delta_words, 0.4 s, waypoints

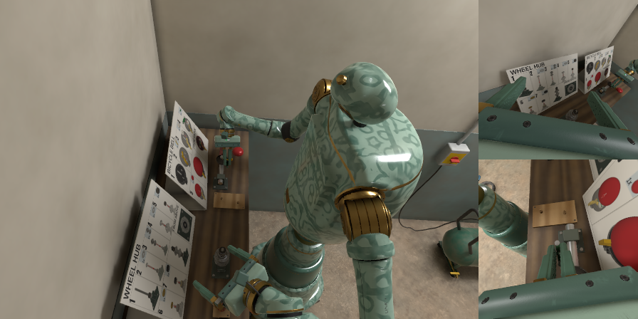R 30 1068 877, 5 77 -64, -99 -1 -10, 9. L 2 743 275, -67 44 59, 66 0 75, 110. Base. Camera 1177, 6 76 64, 100 -8 0

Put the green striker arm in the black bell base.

R right 5 up 11 away 49 cw 6 close 9 L right 0 B500500500
